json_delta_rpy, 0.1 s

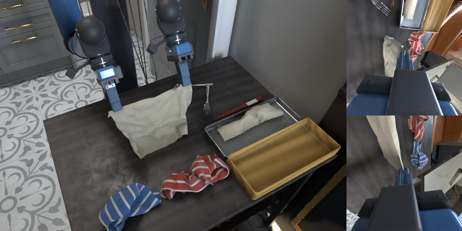R 545 -190 205, 54 0 -84, 84 0 54, 2. L 545 45 205, 53 0 -85, 85 0 53, 2. Base. Camera 1104 -284 790, -58 30 -76, 46 89 -1

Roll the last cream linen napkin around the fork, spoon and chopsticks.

{"right": {"position": {"x": -10.3, "y": 0.0, "z": -10.7}, "rotation": {"roll": 0.0, "pitch": 1.5, "yaw": 0.0}, "grip": 0.05}, "left": {"position": {"x": -10.3, "y": -0.1, "z": -10.5}, "rotation": {"roll": 0.0, "pitch": 1.5, "yaw": 0.0}, "grip": 0.05}}
